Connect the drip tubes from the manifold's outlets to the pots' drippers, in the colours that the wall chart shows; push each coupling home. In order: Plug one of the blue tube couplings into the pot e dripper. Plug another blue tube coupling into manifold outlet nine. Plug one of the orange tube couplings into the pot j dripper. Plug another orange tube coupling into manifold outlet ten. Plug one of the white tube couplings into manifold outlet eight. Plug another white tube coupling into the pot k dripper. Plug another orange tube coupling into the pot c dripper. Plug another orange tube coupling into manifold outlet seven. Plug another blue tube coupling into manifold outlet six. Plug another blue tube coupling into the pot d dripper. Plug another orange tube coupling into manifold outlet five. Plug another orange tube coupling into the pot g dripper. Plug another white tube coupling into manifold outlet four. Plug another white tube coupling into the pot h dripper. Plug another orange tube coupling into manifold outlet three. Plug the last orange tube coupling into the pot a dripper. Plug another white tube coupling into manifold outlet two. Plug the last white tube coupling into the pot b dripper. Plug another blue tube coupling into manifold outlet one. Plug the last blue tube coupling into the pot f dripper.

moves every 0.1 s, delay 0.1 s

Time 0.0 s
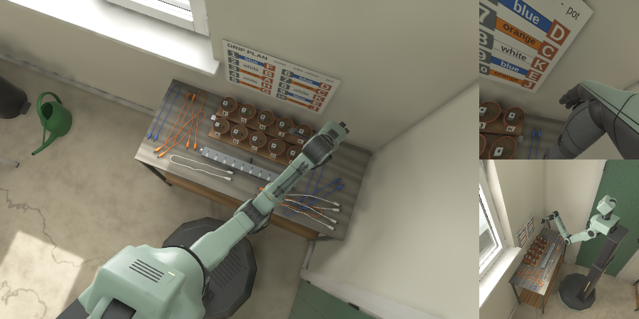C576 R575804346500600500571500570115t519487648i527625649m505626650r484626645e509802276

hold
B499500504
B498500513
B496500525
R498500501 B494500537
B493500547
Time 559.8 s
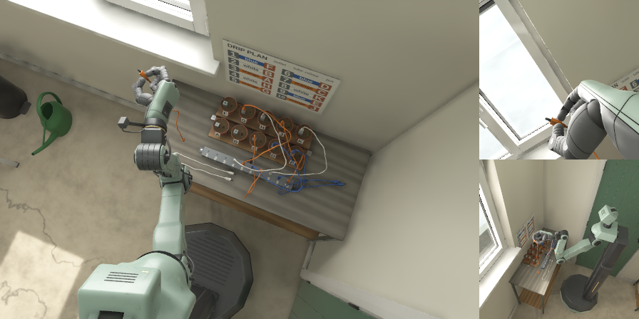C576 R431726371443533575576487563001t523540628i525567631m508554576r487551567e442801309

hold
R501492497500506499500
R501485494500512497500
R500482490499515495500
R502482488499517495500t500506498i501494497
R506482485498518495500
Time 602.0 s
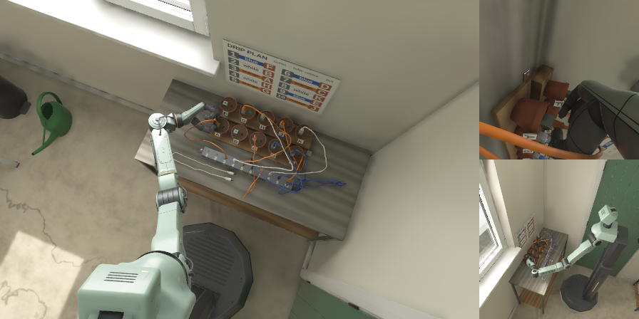C576 R475853382587533465539496592013t522533629i523578631m508553587r486548578e436817291

R486489505
R486488505m500500501
R489490504
R495495502
hold
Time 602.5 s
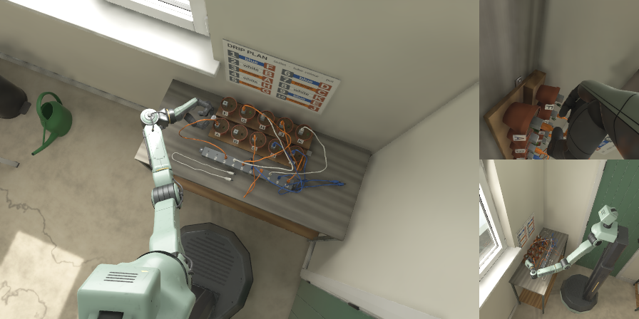C576 R469848384587533465539496592012t522534629i523579631m508552590r486548579e433814294

hold
hold
hold
hold
hold
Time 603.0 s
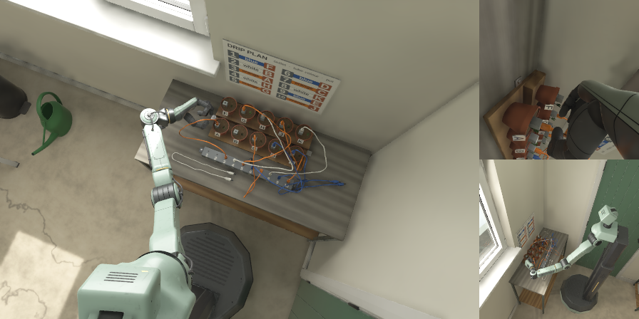C576 R469848384587533465539496592012t522534629i523579631m508552590r486548579e433814294

hold
Rt500499502i499502503
Rt500490511i497512513
Rt501478519i496529519
Rt499462517i497539514
Rt499466508i500532503
Rt497476500i501516498
Rt498489498
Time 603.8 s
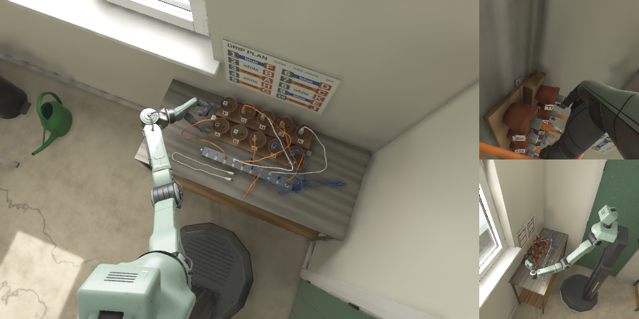C576 R469848384587533465539496592073t522494649i520621650m508552590r486548579e433814294

hold
hold
hold
hold
R499499501t500503501i500499500
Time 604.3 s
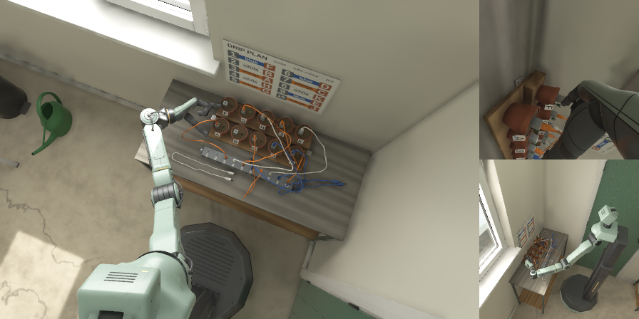C576 R469848384587533465539496592082t520487647i520624649m508552590r486548579e433814294

R496499504501500502500t500508501i500496501
R491499508501500504500t500511501i500493501
R487499513502500506500t500512500i500494499
R484498516503500508500t499511500i499494499
R483497517505500511500t499511500
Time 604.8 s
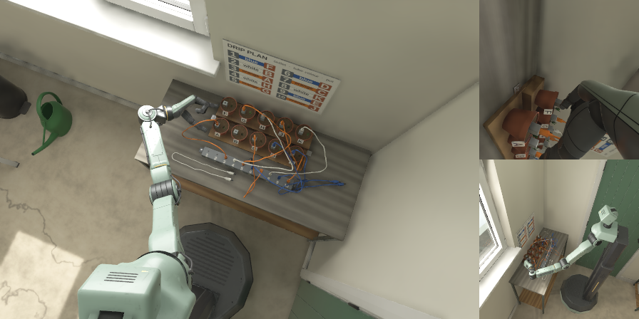C576 R465848388585539465539496592065t520498649i520613652m508552590r486548579e431810297

R484496516505500513500t500511500i500495499
R486494514506500515500t500511500i500493500
R488492512507500517500t500510500i500491500
R489491510507500517500t500510500i500490500
R490489509507500517500t500509500i500489500
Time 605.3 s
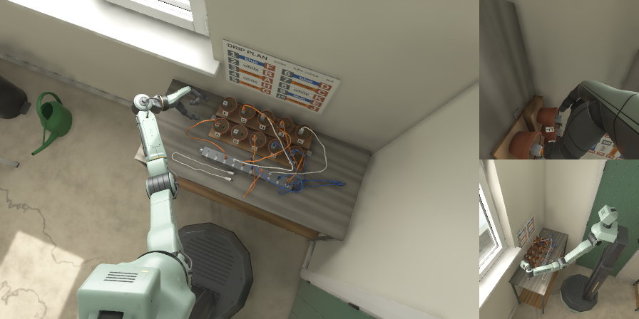C576 R456846396572562470540497592044t519515649i519603650m508552590r486548579e430806302

R493485506507500518500t500508500i500489500
R495482503507500518500t500509500i500489500
R495480501507500517500t500509500i500489500
R496478499507500516500t500509500i501489500
R498475496506500514500t500502499i500495499
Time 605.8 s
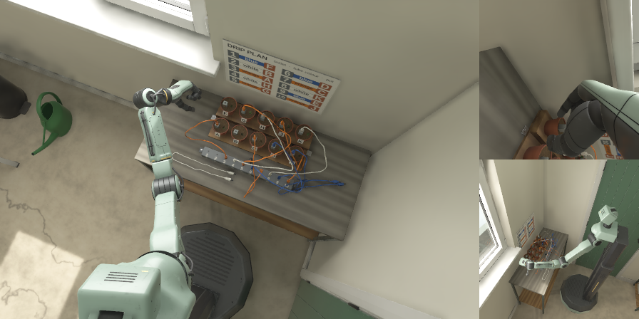C576 R450838400545588482540498591019t519530649i520585650m508552590r486548579e436810300

R499473493504500512500t502516495i503482495m500500497r500500498
R500473490503501510500t500501500i500497500m499500500r501500500
R501475488502501508500t500500501i500500501m500500501r500500501
R501480490501500505500t500498501i500502501m500500501r500500501
R501486494501500503500t502518495i503482494m500500497r500500498
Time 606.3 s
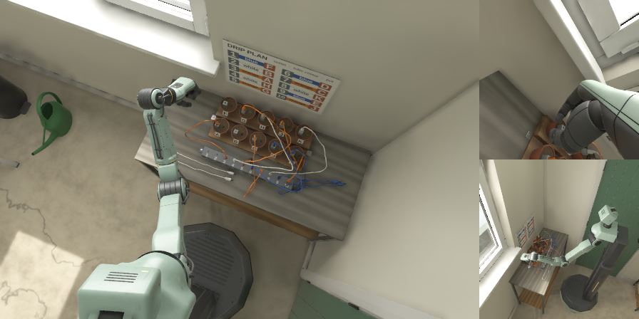C576 R449825396527596489541499591008t520537648i521575649m508552589r487548579e439811299

R501493497t500499500i500501500m500501500r501500500
Rt500507499i500494499m500500499r500500499
R500500500t499490503i498511504m500500502r500500501
hold
R500499500r500500501
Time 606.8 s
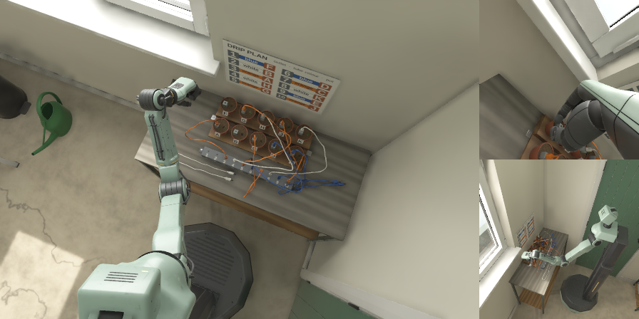C576 R449821394525596490541499591000t520543647i522569648m508553588r487548579e440811299

R500494500e500494500
R500486500e500486500
R500479500e500480501
R500477500e500479501
R500477500e500479501
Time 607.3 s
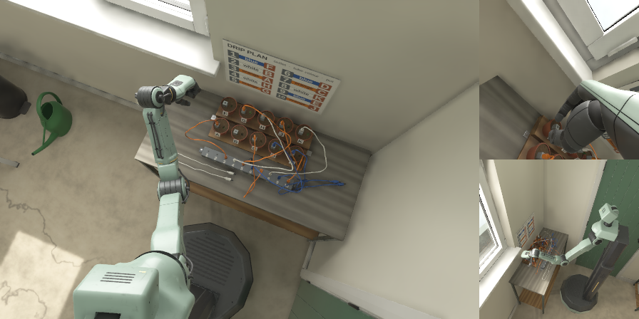C576 R449815394525596490541499591009t520536649i521576650m508553590r487548580e440806299

R500482500e500481499
R500489500e501486498
hold
hold
hold
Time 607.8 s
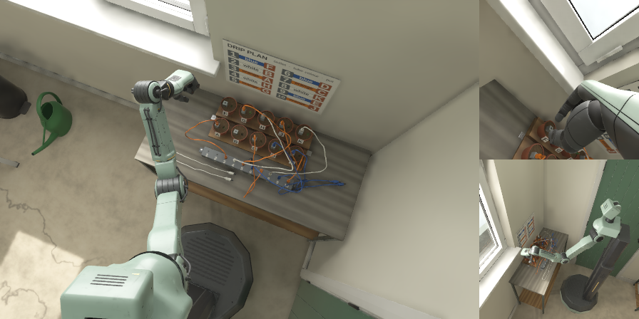C576 R449807394525596490541499591009t520536649i521576650m508553590r487548580e440797299

hold
hold
R505497491501499503500
R510495481502499505500
R516496471502498507500
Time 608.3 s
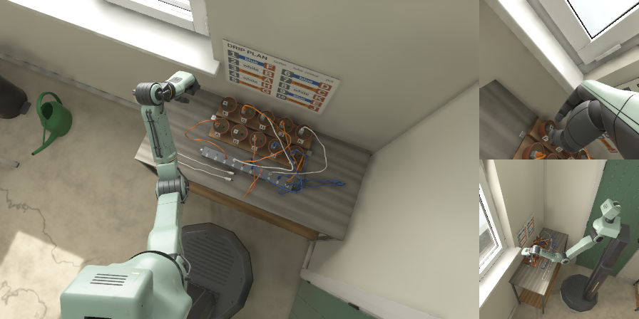C576 R451807392522597491540499592009t520536649i521576650m508553590r487548580e440798298

R521498463502497509500
R523503458503497510500
R523509455503497510500
R523516454503497510500
R522520455503498510500
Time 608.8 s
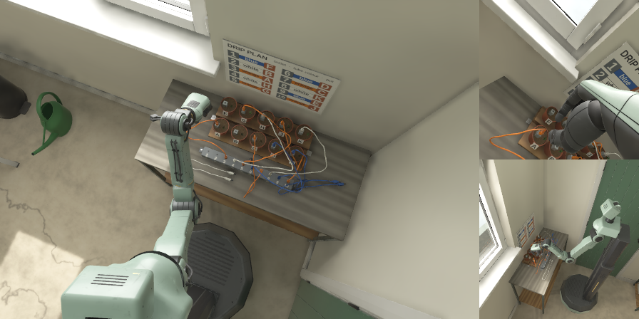C576 R462810368504600500534499594009t520536649i521576650m508553590r487548580e453813277

R521524456502498510500
R520527457502498509500
R519529459502499508500
R519531460502500508500
R519533463502500508500
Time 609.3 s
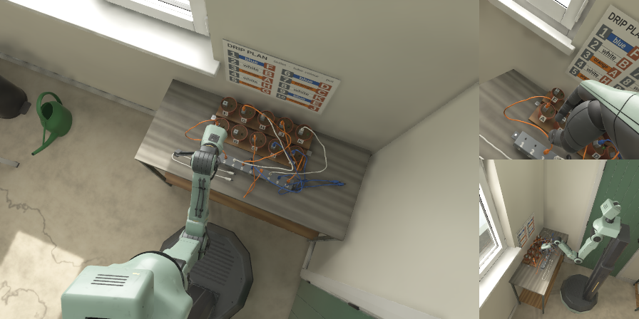C576 R472823347489599505532499595009t520536649i521576650m508553590r487548580e457822253

R519536465502500507500
R520538468502501506500
R521539472502502506500
R522540477502503505500
R523541481501503505500
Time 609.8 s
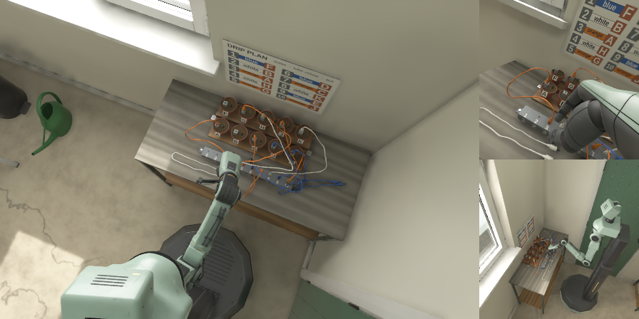C576 R482843329475596509533499594009t520536649i521576650m508553590r487548580e450824229

R522537486501502504500
R520532490501502503500
R515524494500502502500
R511516497500502501500
R506508499500501500500
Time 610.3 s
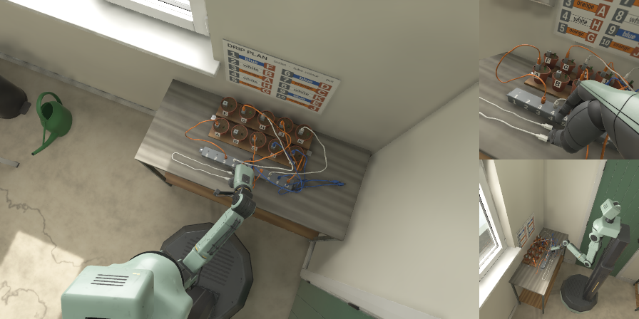C576 R492860323469594512537500593009t520536649i521576650m508553590r487548580e446824225

hold
hold
hold
R497505501
R493512501500499500500
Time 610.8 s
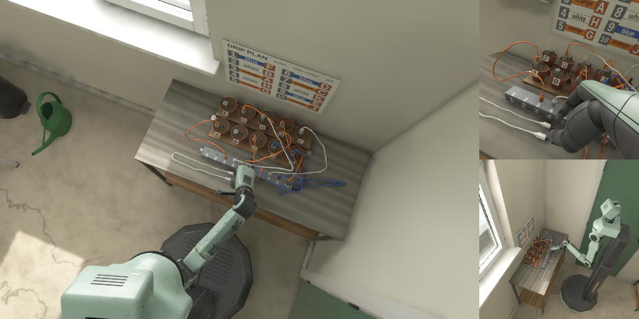C576 R493862323469594512537500593009t520536649i521576650m508553590r487548580e446824225

R489518501500498500500
R488521501500498500500
R491520501
R496515501
R499512500
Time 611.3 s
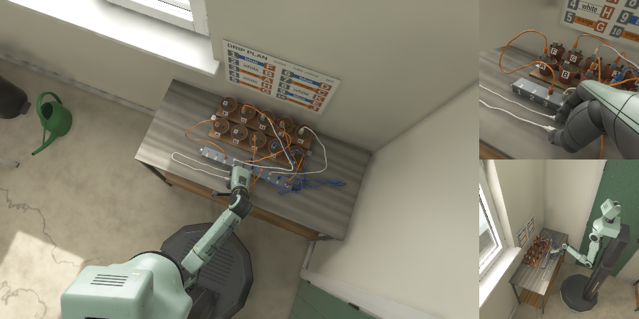C576 R488872324468594511535501594009t520536649i521576650m508553590r487548580e444824222

R500511500
R500509500
R500507500
hold
R499503500500499500500
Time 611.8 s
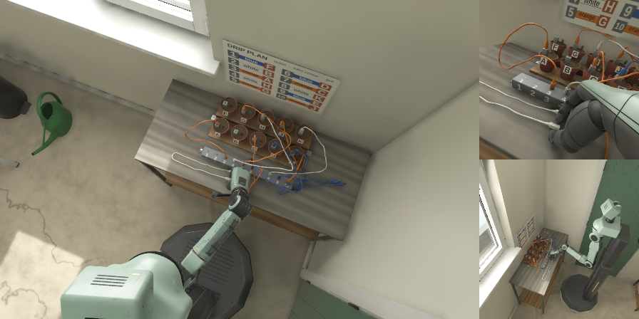C576 R488876324468594512535500594009t520536649i521576650m508553590r487548580e444824222

Rt499503500i500496500
Rt499505500i500494500
hold
Rt499506500i501493500
Rt500506500i501494500
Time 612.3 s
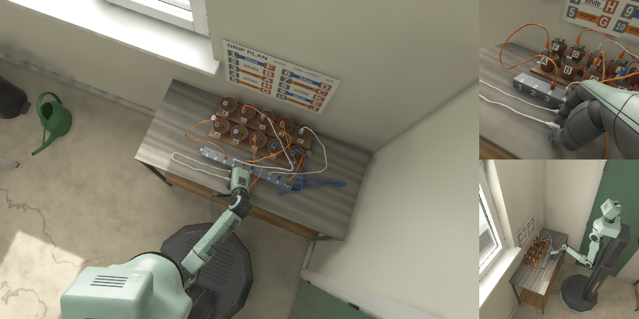C576 R488876324468594511534500594005t520538649i521570651m508553590r487548580e444824222

Rt500507500i501493500
R500504501t499508499
Rt500507498i501495498
Rt499510497i501492497m500500497r500500497
Rt499511496i501492496m500500496r500500496
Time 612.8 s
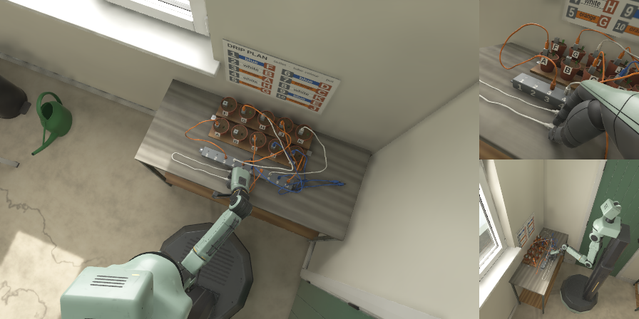C576 R488876324468594511534500594001t520538650i522563651m508553589r487548579e444824223

R499501500t500512496i501495497
R500496499m500500496r500500497
R501487500i501492497m500500496r500500497
R503478499t501507498i501493498m500500496r500500497
R504475498t501504499i501494499m500500496r500501497
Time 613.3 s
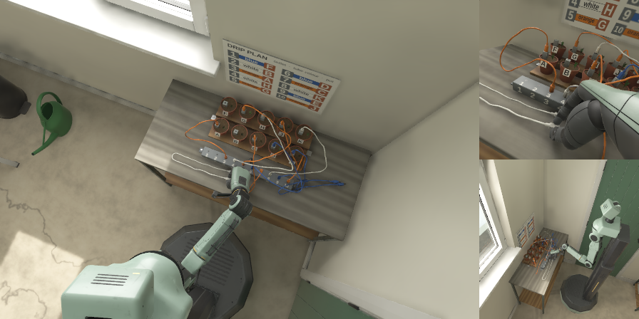C576 R489871324468594511534500594000t519541649i522567651m508553582r487549573e444824222

R505474498m500500498
R505477499t501506499i501493498
R504482499t501505499i501494498m500500501r500501501
R502489499
hold
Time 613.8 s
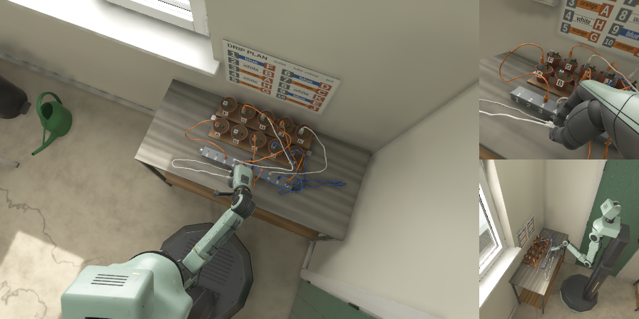C576 R491860323469594511534500594000t519540649i522566651m508553581r487550572e445824224

R500499500
hold
hold
R495498498500497499500
R490497497499494498500
R486497497498490497500
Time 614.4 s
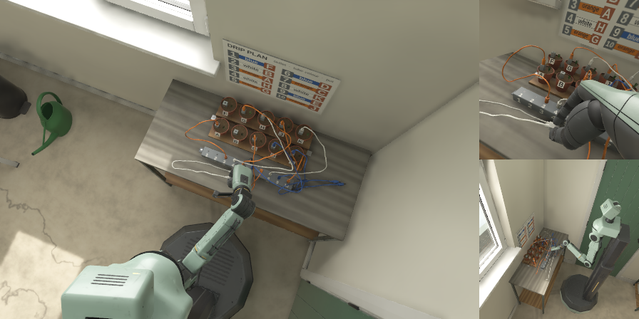C576 R489859322469595510531500595001t520540649i522566651m508553581r487550573e446824224

R483497498498487497500
R482500500499485497500
R483504500500484497500
R486508501500483498500
R488510502500482499500
